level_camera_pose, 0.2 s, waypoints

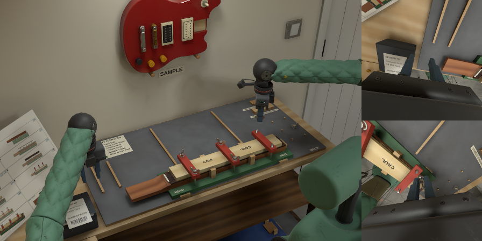R 300 993 1442, 0 100 0, 14 0 99, 13. L -315 1017 1131, 0 100 0, 90 0 43, 38. Base. Camera 1150, -1 57 82, 100 1 0
R575748611500600500514500599013 L421754533500600500590500543038 B500500500

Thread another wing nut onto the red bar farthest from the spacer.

R573748608500600500499500600000
